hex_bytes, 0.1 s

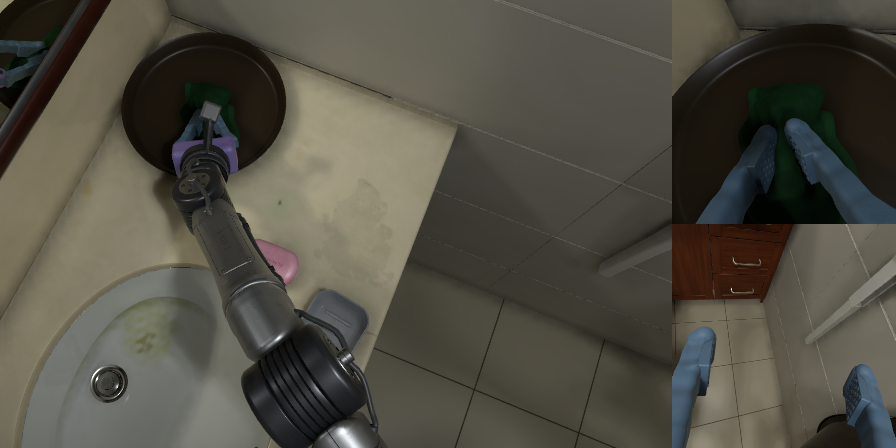R 623 782 -32, -47 66 58, 71 -12 70, 100. L -176 897 448, -12 53 84, 99 0 14, 5. Camera 933, 3 95 30, 100 -3 0

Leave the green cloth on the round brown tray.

800800800800800800000800800800800800800FFF
